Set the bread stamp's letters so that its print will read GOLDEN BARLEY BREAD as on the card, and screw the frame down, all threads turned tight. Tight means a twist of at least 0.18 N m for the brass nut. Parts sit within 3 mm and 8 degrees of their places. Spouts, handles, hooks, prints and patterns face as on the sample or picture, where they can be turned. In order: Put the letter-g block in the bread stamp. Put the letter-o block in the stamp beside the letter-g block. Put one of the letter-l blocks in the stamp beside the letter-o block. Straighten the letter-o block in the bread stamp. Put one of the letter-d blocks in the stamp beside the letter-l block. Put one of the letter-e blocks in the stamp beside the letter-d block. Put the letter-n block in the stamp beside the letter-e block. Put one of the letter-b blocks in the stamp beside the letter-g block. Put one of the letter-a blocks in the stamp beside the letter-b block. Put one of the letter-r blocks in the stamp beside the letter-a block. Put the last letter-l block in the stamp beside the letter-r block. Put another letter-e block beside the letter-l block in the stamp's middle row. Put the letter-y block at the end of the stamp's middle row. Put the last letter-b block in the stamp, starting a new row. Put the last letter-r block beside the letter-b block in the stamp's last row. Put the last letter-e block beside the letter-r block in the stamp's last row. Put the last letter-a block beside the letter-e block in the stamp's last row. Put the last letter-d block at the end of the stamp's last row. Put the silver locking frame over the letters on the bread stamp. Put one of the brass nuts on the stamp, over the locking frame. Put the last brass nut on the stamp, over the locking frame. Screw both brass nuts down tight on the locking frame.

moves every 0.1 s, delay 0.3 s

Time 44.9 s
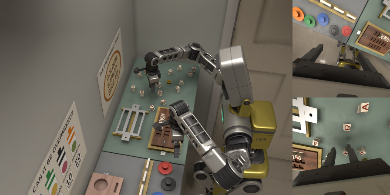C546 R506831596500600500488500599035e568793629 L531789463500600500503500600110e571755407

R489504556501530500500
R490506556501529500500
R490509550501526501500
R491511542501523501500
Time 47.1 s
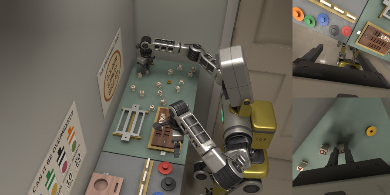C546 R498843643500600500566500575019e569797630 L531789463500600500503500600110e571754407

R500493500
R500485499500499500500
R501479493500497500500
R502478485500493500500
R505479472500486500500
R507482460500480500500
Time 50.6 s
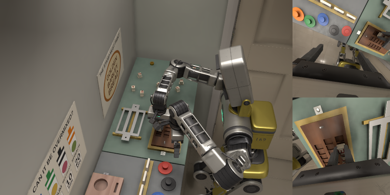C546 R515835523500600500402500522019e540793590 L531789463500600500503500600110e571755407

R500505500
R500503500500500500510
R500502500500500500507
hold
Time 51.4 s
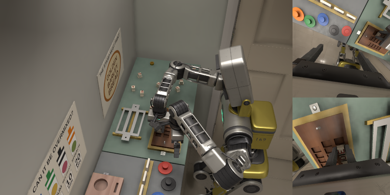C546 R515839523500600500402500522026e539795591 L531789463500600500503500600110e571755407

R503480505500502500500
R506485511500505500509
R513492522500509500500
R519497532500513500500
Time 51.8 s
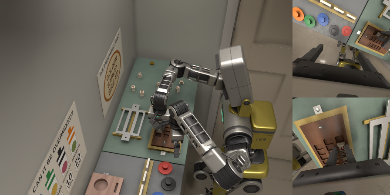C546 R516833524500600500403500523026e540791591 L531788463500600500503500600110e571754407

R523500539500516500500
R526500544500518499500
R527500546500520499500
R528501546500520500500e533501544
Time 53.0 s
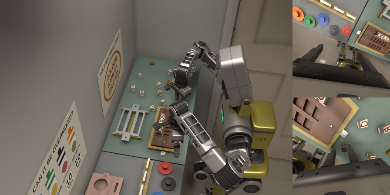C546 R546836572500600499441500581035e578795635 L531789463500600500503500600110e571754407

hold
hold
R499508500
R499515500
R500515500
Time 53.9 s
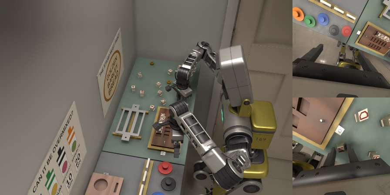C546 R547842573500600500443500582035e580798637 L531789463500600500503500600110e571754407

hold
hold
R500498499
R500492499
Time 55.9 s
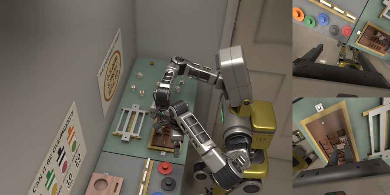C546 R517830522501600501404501527019e539789588 L531789463500600500503500600110e571754407

hold
hold
hold
R499507501
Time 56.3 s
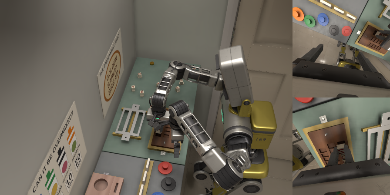C546 R514831517500600500402500521019e538790584 L531789463500600500503500600110e571755407

R500514501
R500515501
R500512500
R500509500
R500507500
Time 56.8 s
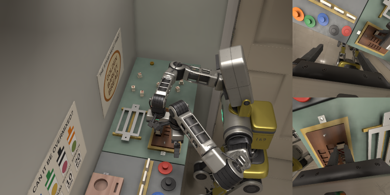C546 R514835518500600500402500521019e538792585 L531789463500600500503500600110e571755407

R500505500
R500504500500500500510
R500502500500500500507
hold
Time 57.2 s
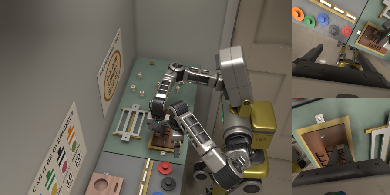C546 R514839518500600500402500521019e538794585 L531789463500600500503500600110e571755407

hold
R500498500
R500489500
R500480501
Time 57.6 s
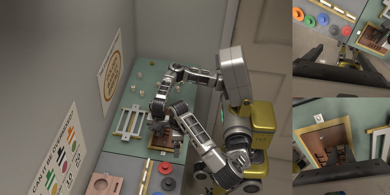C546 R514840518500600500402500521026e538794585 L531789463500600500503500600110e571755407

R498480506500503500500
R495485513500507500509
R491492527500514500500
R488498540500521500500e509496531
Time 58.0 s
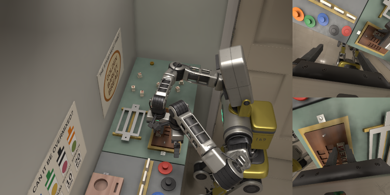C546 R514833519500600500403500523026e538791585 L531789463500600500503500600110e571755407

R485500550500526500500
R482500556501529500500
R481500558501530500500
R482500558500530500500
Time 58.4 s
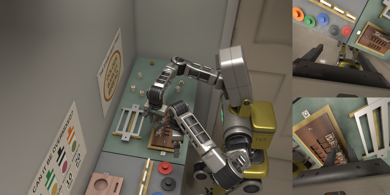C546 R509831535500600500413500550035e543790598 L531788463500600500503500600110e571754407

R482500558500530500500
R482501558500530500500
R482503558500530500500e515500521
R482506557501529500500e515499518
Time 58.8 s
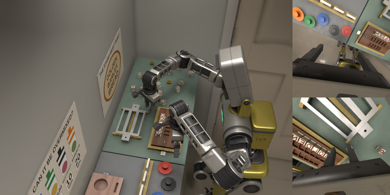C546 R502831561500600500445500583035e550791612 L531789463500600500503500600110e571755407

R483508552501527500500
R486510544500523500500
R490510531500516500500
R494508519501510500500
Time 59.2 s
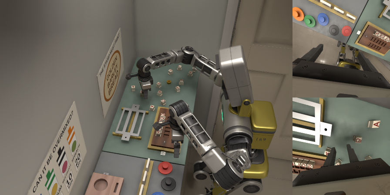C546 R495833585500600500486500599035e557792620 L531789463500600500503500600110e571755407

R497504508
hold
hold
hold
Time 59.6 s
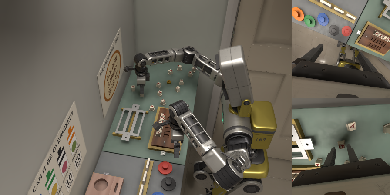C546 R492837595501600500503500600035e558794621 L531789463500600500503500600110e571755407

hold
hold
R500499499
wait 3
R500508500
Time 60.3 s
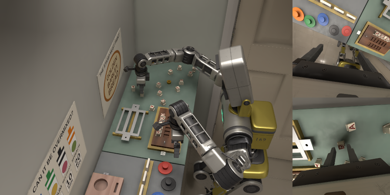C546 R492836595500600500503500600035e558794621 L531789463500600500503500600110e571755407

R500516500500501501500
R500516501
R500511501
R500506500
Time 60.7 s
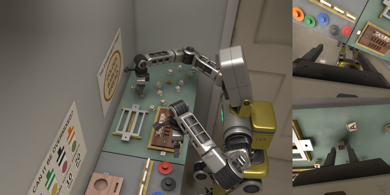C546 R492840595500600500503500600035e558795622 L531789463500600500503500600110e571755407

R500503500500500500465
hold
hold
hold
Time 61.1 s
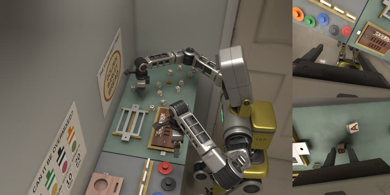C546 R492843595500600500503500600019e559797622 L531789463500600500503500600110e571755407

R500499500
R500492500
R500484499500499500500
R503480495500496500500
R509479490500491499500
R517479479500483500500
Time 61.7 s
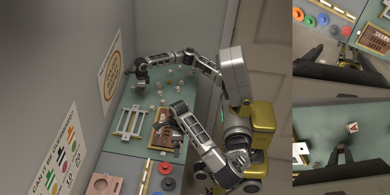C546 R492841595500600500503500600019e558796622 L531789463500600500503500600110e571755407

R524481469500476500500e502490501
R530487462500470499500e501492500
R535494458499465499500e500498500
R536499456499464500500e498500498
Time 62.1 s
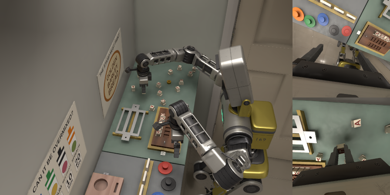C546 R497832588499600500484499599019e559792622 L531789463500600500503500600110e571755407

R536500455500464500500e494498493
R536500455500463499500
R535500455500464499500
R532501460499468499500
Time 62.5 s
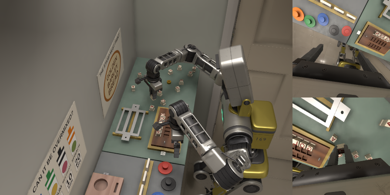C546 R512829569499600500437499578019e558791621 L531789463500600500503500600110e571755407

R528502466499472499500
R519505476500480500500
R511506485500488500500
R505504493
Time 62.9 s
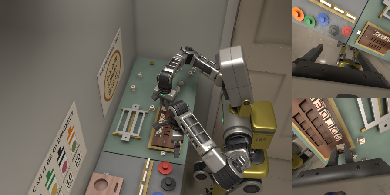C546 R526829550500600500407500536019e552791614 L531789463500600500503500600110e571755407

hold
R500500500
hold
R500500500500500500500
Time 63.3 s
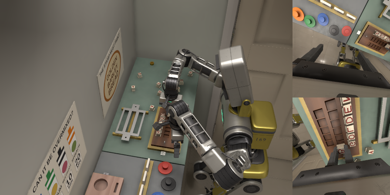C546 R530831545500600500402500521019e550791612 L531789463500600500503500600110e571755407

hold
R500500501
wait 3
R500507501
R500514501500501500500
R500515501
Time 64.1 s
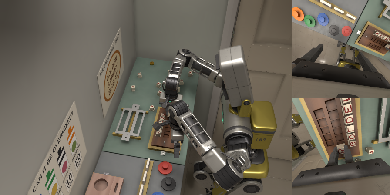C546 R530831545500600500402500521019e551791612 L531789463500600500503500600110e571755407

R500512500
R500509500
R500507500
R500505500
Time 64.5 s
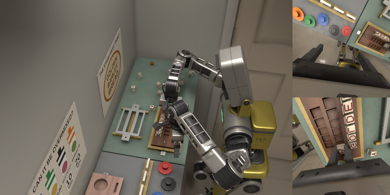C546 R530836545500600500402500522019e551795613 L531789463500600500503500600110e571755407

R500503500500500500510
R500502500500500500507
hold
hold
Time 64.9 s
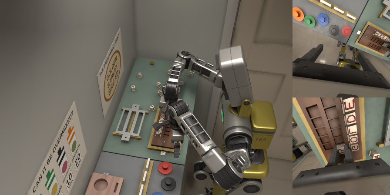C546 R530839545500600500402500522019e551796613 L531789463500600500503500600110e571755407

R500498500
R500489500
R499480501500499500500e501487500
R496480505500496500500
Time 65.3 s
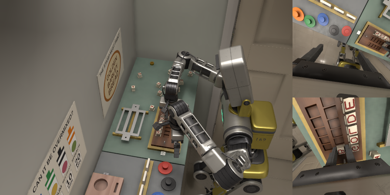C546 R530839545500600500402500522026e551796613 L531789463500600500503500600110e571755407

R491485511502491500509
R482492521504481499500e506488506
R472497531505473500500e508490508
R465500539506466501500e509498511
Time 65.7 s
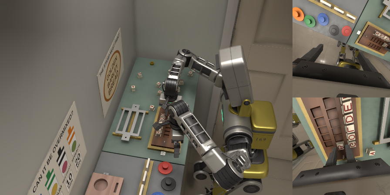C546 R529832547500600501402500517026e552792613 L531789463500600500503500600110e571754407

R462501543507461502500e511494512
R460500545507459503500e512492512
R459499545507459505500e512498513
R459500545506459506500e512505514
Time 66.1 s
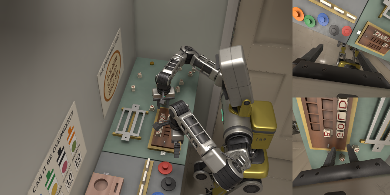C546 R517831561498600508403500474035e556788618 L531789463500600500503500600110e571754407

R459501545505459507500e514506515
R459502545504459507500e513509514
R459503544504459508500e511512512
R463507540502463508500
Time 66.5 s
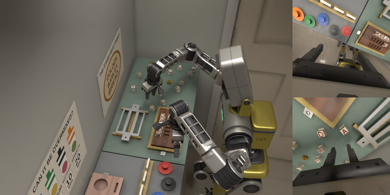C546 R500831582485598512436500423035e561789624 L531789463500600500503500600110e571754407

R468509534501468507500
R477509524501477505500
R486507513500486504500
R493504505
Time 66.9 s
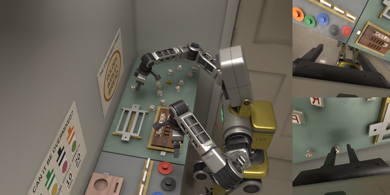C546 R484833601470595503488500401035e565794628 L531789463500600500503500600110e571755407

R498502502500498501500
hold
hold
R500508499
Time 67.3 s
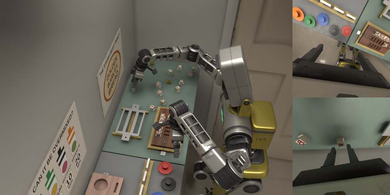C546 R479836606466594498506500400035e566796628 L531789463500600500503500600110e571754407

R500515499
R500515499
R500511500
R500506500
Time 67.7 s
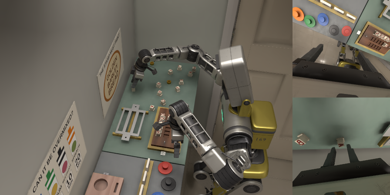C546 R479838606466594498507500400035e566797628 L531789463500600500503500600110e571754407

R500503500500500500465
hold
hold
hold
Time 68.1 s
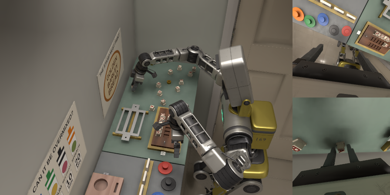C546 R479842606466594498506500400035e566798628 L531789463500600500503500600110e571754407

R500499500
R500492500
R501484499500501500500
R504480495500504500500
R508478490500508500500
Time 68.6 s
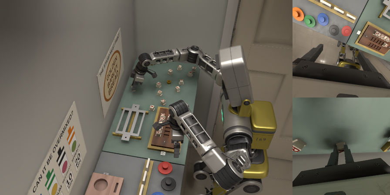C546 R479842606466594498506500400019e566798628 L531789463500600500503500600110e571754407

R515479481500515500500
R522481472500523500500e498486497
R529488464500529500500e495485494
R532494460500533499500
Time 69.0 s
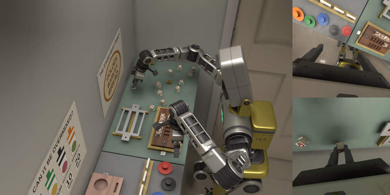C546 R481833603466594501497500400019e566794628 L531789463500600500503500600110e571754407

R534499459500535499500
R534500458500535500500
R534500458500535500500
R534500457499535499500e479481470
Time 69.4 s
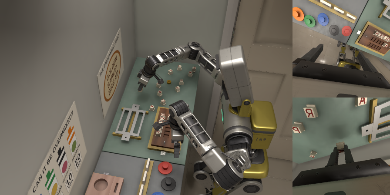C546 R493828586469594516454500411019e562789624 L531789463500600500503500600110e571754407

R534501457499535499500e483469467
R534500458500536500500e486465463
R534500458500536500500e490464460
R534500458499535500500e494466459
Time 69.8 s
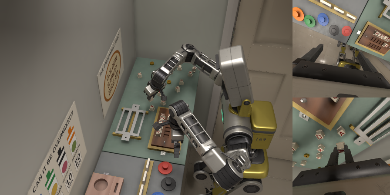C546 R508828567481594529416500446019e553781612 L531789463500600500503500600110e571754407

R531501462499532500500e495478465
R526502468499527500500e494490472
R518504477499519500500
R511505486499512500500
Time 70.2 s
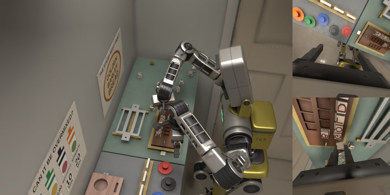C546 R522828549498594535400500495019e549768595 L531789463500600500503500600110e571755407

R505504493
hold
R500501500500500500500
hold
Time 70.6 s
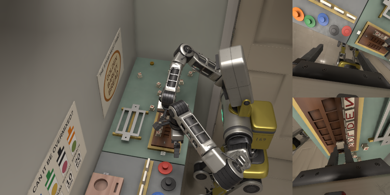C546 R529830540507594534402500521019e547767589 L531789463500600500503500600110e571754407

R499501500
R499507500
R500513500
R500514500
